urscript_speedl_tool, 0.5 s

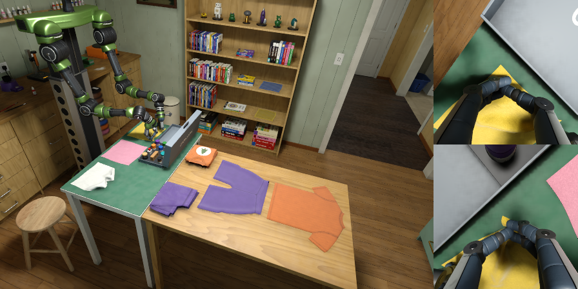R -406 1079 1544, 0 100 0, -81 -1 -58, 0, tips 0 4 141, 12 9 145, -12 12 144. L -359 1080 1670, 0 100 1, 32 1 -95, 0, tips 0 0 138, 12 0 144, -12 -9 141. Base. Camera 1895, 3 58 81, 100 -6 0

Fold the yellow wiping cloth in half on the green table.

speedl(in_tool([0.000, 0.000, -0.001, 0.00, 0.00, 0.00]), a=5) # right
rq_move(255) # right
set_thumb([0.000, 0.005, -0.003]) # right
set_index([0.000, -0.006, -0.003]) # right
set_middle([0.000, -0.007, -0.003]) # right
speedl(in_tool([0.000, 0.000, -0.001, 0.00, 0.00, 0.00]), a=5) # left
rq_move(255) # left
set_thumb([0.000, 0.030, 0.028]) # left
set_index([0.000, -0.027, 0.021]) # left
set_middle([0.000, -0.009, 0.014]) # left
set_base([0.000, 0.000, 0.000])
